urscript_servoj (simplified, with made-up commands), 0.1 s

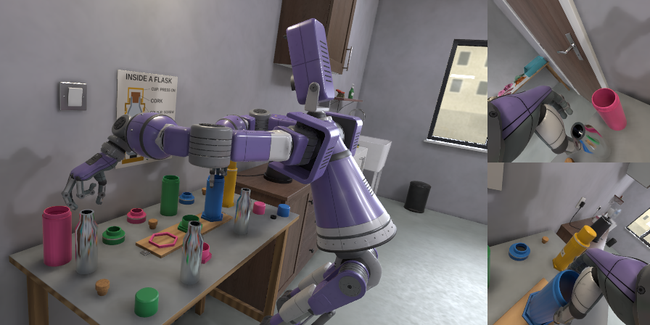R joints 118 -4 -102 87 -96 115 -15, 438 38 168, -1 -1 -100, 24 -97 0, 65, tips 14 2 125, 24 82 125, 6 82 125, -10 43 56. L joints 127 78 -106 87 55 -83 88, 486 572 211, 0 1 -100, -25 -97 0, 48, tips 15 -15 125, 24 -78 126, 7 -78 125, -10 -41 66. Torso joints 433. Base. Camera -246 1052 571, 47 -85 -24, -85 -51 13
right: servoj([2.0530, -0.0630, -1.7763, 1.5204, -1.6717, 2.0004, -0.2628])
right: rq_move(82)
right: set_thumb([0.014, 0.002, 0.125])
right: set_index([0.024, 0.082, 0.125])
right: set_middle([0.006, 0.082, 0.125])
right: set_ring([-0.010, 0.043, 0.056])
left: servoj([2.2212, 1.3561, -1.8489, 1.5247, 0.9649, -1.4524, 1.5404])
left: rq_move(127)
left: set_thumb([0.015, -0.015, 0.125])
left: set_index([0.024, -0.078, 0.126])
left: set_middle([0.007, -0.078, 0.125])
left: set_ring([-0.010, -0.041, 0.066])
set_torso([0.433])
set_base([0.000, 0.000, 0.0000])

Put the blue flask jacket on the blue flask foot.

right: servoj([2.0476, -0.1107, -1.7959, 1.2929, -1.4276, 2.0085, 0.0554])
right: rq_move(121)
right: set_thumb([0.017, 0.029, 0.123])
right: set_index([0.023, 0.069, 0.124])
right: set_middle([0.006, 0.069, 0.123])
left: servoj([2.2183, 1.3547, -1.8506, 1.5231, 0.9657, -1.4501, 1.5416])
left: set_index([0.023, -0.078, 0.126])
set_torso([0.434])
